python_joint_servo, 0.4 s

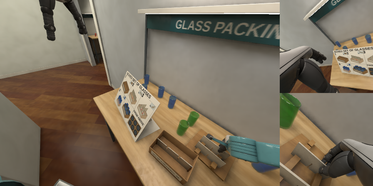R joints 92 52 -127 114 -146 72 -58, 448 -315 71, 0 0 -100, 80 -60 0, 3, tips 15 39 125, 21 57 126, 4 56 126. L joints 121 58 -57 100 89 -115 40, 397 329 573, 0 0 -100, -100 0 0, 96, tips 15 12 123, 21 -106 124, 4 -106 125. Torso joints 399. Base. Camera 123 24 617, 75 22 -63, 28 -96 0
right.servo_j([1.612, 0.914, -2.211, 1.996, -2.553, 1.250, -1.019])
right.gripper.move(0.003)
right.move_thumb(0.015, 0.039, 0.125)
right.move_index(0.021, 0.057, 0.126)
right.move_middle(0.004, 0.056, 0.126)
left.servo_j([2.119, 1.014, -0.998, 1.739, 1.556, -2.014, 0.697])
left.gripper.move(0.096)
left.move_thumb(0.015, 0.012, 0.123)
left.move_index(0.021, -0.106, 0.124)
left.move_middle(0.004, -0.106, 0.125)
torso.move(0.399)
base.move(0.000, 0.000, 0.000)

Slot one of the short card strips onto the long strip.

right.servo_j([1.592, 0.906, -2.212, 1.978, -2.570, 1.239, -1.006])
right.gripper.move(0.001)
right.move_thumb(0.016, 0.049, 0.121)
right.move_index(0.021, 0.051, 0.124)
right.move_middle(0.005, 0.052, 0.124)
left.servo_j([2.119, 1.013, -0.999, 1.738, 1.556, -2.013, 0.697])
